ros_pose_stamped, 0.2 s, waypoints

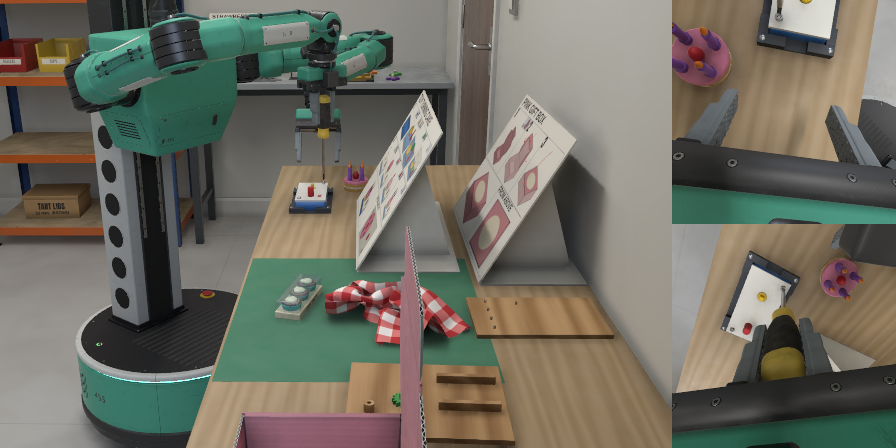R 524 58 190, 0 -1 -100, 28 96 -1, 29. L 452 125 69, 29 -40 -87, -81 -59 0, 85. Base. Camera 1686 -1381 582, -58 74 -34, 79 61 -1
right_pose: {position: {x: 0.5242, y: 0.0585, z: 0.1899}, orientation: {x: 0.142, y: 0.990, z: -0.004, w: 0.003}}
right_gripper: {position: 0.0288}
left_pose: {position: {x: 0.4523, y: 0.1254, z: 0.0691}, orientation: {x: 0.862, y: -0.436, z: 0.229, w: 0.118}}
left_gripper: {position: 0.0845}
base: {forward: 0.0000, left: 0.0000, turn_left: 0.000}

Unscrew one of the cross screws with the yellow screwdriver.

right_pose: {position: {x: 0.5258, y: 0.0592, z: 0.1904}, orientation: {x: 0.358, y: 0.934, z: -0.005, w: 0.002}}
right_gripper: {position: 0.0009}
left_pose: {position: {x: 0.4520, y: 0.1256, z: 0.0685}, orientation: {x: 0.862, y: -0.436, z: 0.229, w: 0.118}}
